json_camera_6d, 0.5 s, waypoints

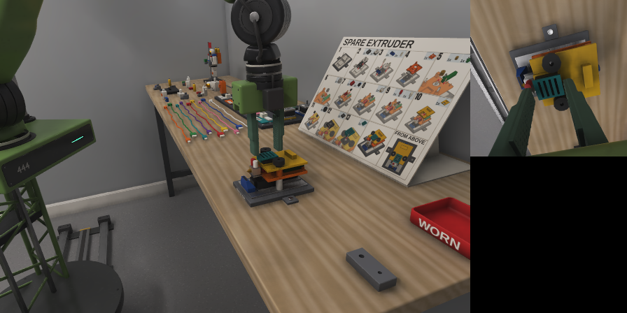R 62 -10 618, 7 92 38, 94 -19 29, 39. Base. Camera 317, -7 -92 -38
{"arm": {"position": [0.062, -0.010, 0.618], "rotation": [-0.338, -0.340, 0.878, 0.939, -0.189, 0.288], "gripper": 0.039}, "base": [0.000, 0.000, 0.000]}

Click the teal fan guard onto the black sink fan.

{"arm": {"position": [0.062, -0.010, 0.618], "rotation": [-0.338, -0.342, 0.877, 0.939, -0.187, 0.289], "gripper": 0.000}, "base": [0.000, 0.000, 0.000]}
